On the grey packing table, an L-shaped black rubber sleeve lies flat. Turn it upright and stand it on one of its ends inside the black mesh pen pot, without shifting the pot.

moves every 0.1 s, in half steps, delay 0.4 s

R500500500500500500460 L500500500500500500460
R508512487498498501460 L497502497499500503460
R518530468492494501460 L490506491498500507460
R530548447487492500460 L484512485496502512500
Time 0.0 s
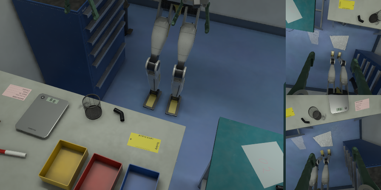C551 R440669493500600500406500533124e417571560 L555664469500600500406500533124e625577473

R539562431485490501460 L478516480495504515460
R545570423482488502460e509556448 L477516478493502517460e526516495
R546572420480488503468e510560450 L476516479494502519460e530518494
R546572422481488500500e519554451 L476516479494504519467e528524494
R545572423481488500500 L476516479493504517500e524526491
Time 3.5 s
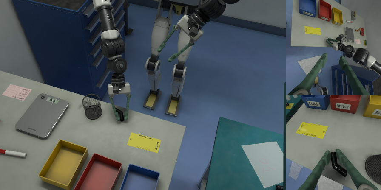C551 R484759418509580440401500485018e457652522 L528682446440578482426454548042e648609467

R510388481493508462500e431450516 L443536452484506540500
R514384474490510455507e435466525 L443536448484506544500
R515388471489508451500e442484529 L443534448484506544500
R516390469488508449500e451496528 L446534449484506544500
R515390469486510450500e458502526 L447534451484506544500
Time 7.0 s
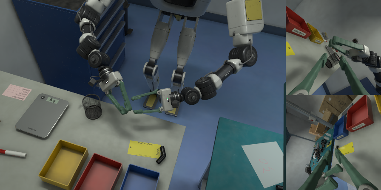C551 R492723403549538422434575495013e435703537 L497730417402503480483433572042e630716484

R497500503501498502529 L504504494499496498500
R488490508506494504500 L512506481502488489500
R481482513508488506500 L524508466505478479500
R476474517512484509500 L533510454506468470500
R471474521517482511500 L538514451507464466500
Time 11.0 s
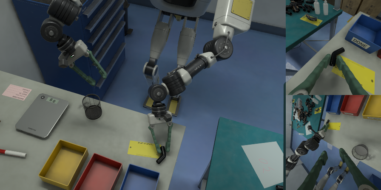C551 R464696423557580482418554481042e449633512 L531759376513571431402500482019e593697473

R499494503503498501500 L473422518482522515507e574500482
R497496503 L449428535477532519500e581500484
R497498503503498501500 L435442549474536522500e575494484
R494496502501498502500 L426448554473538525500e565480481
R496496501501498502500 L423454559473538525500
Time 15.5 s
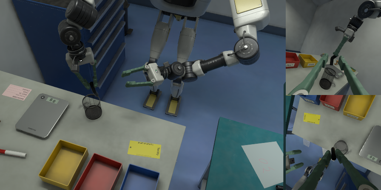C551 R453711427516598488403512477015e454629511 L488708436412479458463478590036e623693466

hold
R502500499501500502500
R500500500
hold
R500506500
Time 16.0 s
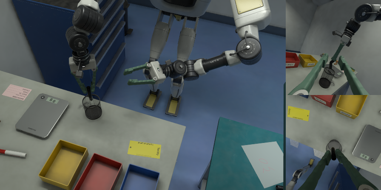C551 R449718427504599488403501477015e454630511 L490707438412478458463478590036e626692466

R500532500
R500562500502500499500
R500576500
R500578500
R498572501501500502500
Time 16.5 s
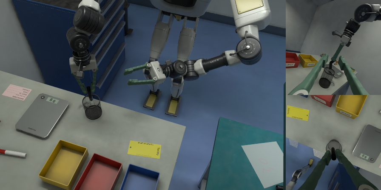C551 R449719427503599488403500477015e455631510 L490707438412478458463478590036e626692466

R500562500
R502544499
R500530500 L502500499
R497514499 L500500500
hold
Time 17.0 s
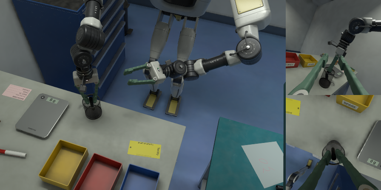C551 R449739428503599490403500477015e455643508 L490707438412478458463478590036e626693466

R500504500
hold
hold
hold
R500504500500500500506
hold
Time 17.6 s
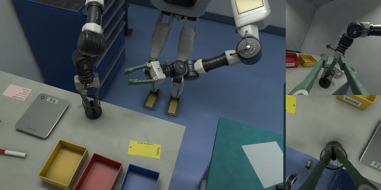C551 R449744428502599490403500477015e457648508 L490707438412478458463478590036e626693466

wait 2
R500488500
R500466500
R500444500
R500432500e492448507
R499422504e493444509
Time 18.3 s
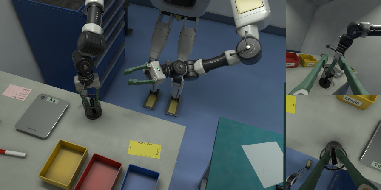C551 R449745428502599490403500477021e456648508 L490707437412478458463478590036e626693466

R498410507e497442510
R499414504500500500539
R500436506
R499462504
R498486501
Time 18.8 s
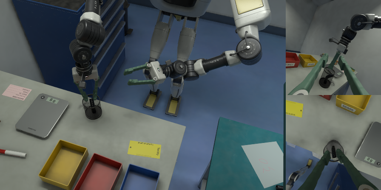C551 R449732428502599489403500477021e454637509 L490707438412478458463478590036e626693466

R500498500
hold
hold
hold
hold
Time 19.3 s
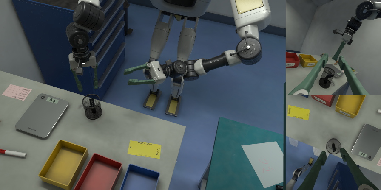C551 R449715429502599489403500477055e455628511 L490707438412478458463478590036e626693466

hold
hold
hold
hold
hold
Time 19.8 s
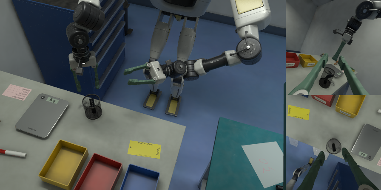C551 R449715429502599489403500477060e455628511 L490707438412478458463478590036e626693466

hold
hold
hold
hold
hold
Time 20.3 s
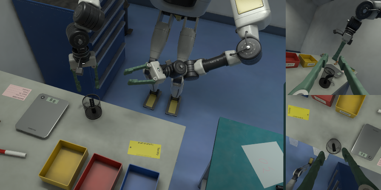C551 R449715429502599489403500477060e455628511 L490707438412478458463478590036e626693466

done
